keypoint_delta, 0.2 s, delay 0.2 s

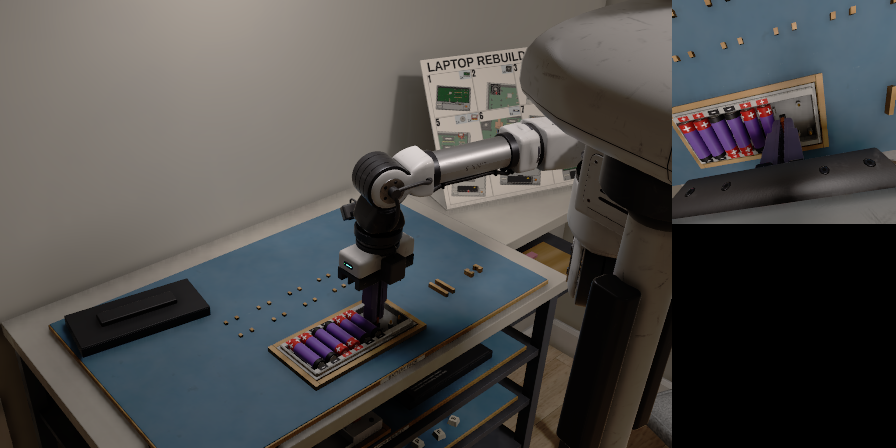R 66 692 947, -1 100 1, 75 0 66, 4. Camera 732, 1 50 87, 100 -1 0

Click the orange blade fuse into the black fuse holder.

R500501500489500490511500510
